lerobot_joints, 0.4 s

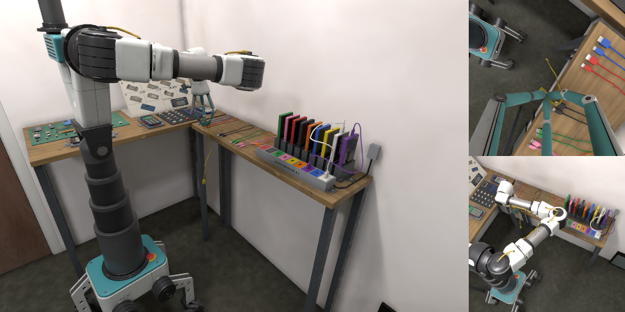R joints 82 24 -92 119 74 -91 99, 480 31 917, 10 -1 -100, 99 -5 10, 2, tips 0 -9 198, 4 4 198, -6 3 198. Torso joints 383. Base. Camera -181 -922 1358, 58 66 -47, 75 -66 0
{"j1.pos": 81.8, "j2.pos": 23.8, "j3.pos": -91.7, "j4.pos": 119.3, "j5.pos": 74.1, "j6.pos": -90.6, "j7.pos": 98.8, "grip.pos": 1, "thumb_x.pos": 0.0, "thumb_y.pos": -9.3, "thumb_z.pos": 198.4, "index_x.pos": 4.1, "index_y.pos": 3.6, "index_z.pos": 197.9, "middle_x.pos": -6.2, "middle_y.pos": 3.3, "middle_z.pos": 198.5, "t1.pos": 382.6, "forward.pos": 0.0, "left.pos": 0.0, "turn_left.pos": 0.0}

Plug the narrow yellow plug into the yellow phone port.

{"j1.pos": 81.8, "j2.pos": 23.8, "j3.pos": -91.7, "j4.pos": 119.3, "j5.pos": 74.1, "j6.pos": -90.6, "j7.pos": 98.7, "grip.pos": 0, "thumb_x.pos": 0.0, "thumb_y.pos": -5.5, "thumb_z.pos": 196.4, "index_x.pos": -0.6, "index_y.pos": 0.1, "index_z.pos": 196.1, "middle_x.pos": 0.3, "middle_y.pos": -0.1, "middle_z.pos": 195.7, "t1.pos": 382.5, "forward.pos": -0.1, "left.pos": 0.0, "turn_left.pos": 0.0}
